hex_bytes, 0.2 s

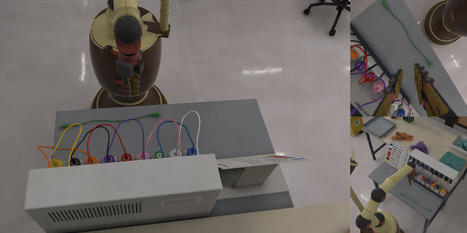R -90 917 735, -1 100 -2, 40 2 92, 27. Base. Camera 1904, 7 82 57, 100 -8 0

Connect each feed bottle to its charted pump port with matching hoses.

72C9C69987EE80D591CAE800800800
